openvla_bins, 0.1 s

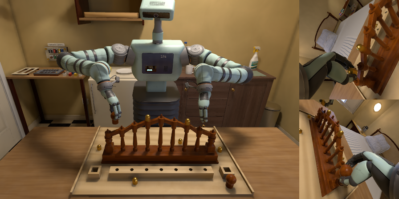R -152 69 787, -1 90 43, 54 37 -76, 32, tips 13 16 105, 20 61 105, 6 61 105. L 234 83 778, 19 91 38, 23 -42 88, 14, tips 13 -25 104, 20 -52 105, 5 -52 105. Base. Camera 611, 1 -91 -42

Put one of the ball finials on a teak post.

121 133 122 129 140 133 53 128 128 128 128 128 128 128 128 128 125 129 126 128 126 127 1 128 128 128 128 128 128 128 128 128 128 128 128
